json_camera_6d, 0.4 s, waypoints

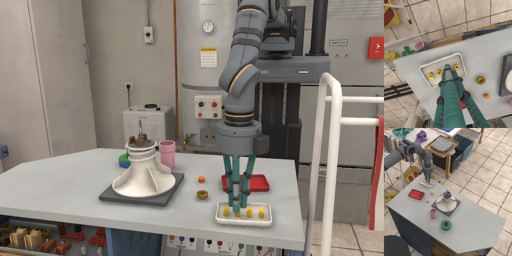R 108 180 806, 2 96 27, -97 9 -24, 17. Camera 436, -2 -96 -28
{"arm": {"position": [0.108, 0.180, 0.806], "rotation": [0.253, 0.261, -0.931, -0.967, 0.087, -0.239], "gripper": 0.017}}

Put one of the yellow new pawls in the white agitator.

{"arm": {"position": [0.109, 0.182, 0.809], "rotation": [0.253, 0.261, -0.932, -0.967, 0.086, -0.239], "gripper": 0.017}}
